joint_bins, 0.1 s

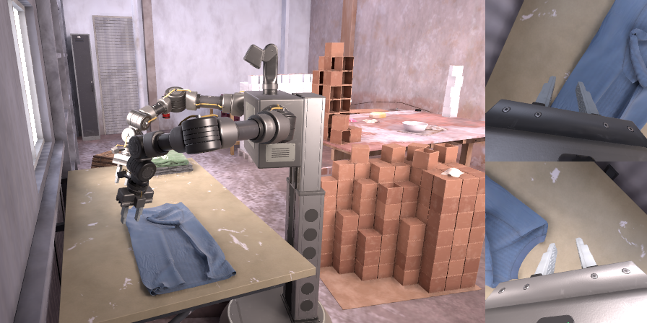R joints 97 14 -116 69 -49 9 -96, 693 -113 921, 27 24 -93, 90 -41 15, 38. L joints 97 45 -110 95 -55 -1 -98, 604 297 920, 27 -20 -94, -84 -54 -12, 40. Torso joints 737. Base. Camera 400 1550 1467, -14 -95 -27, -99 15 0

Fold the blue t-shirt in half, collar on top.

127 128 129 126 126 132 130 88 128 124 131 137 124 123 148 93 128 128 128 128
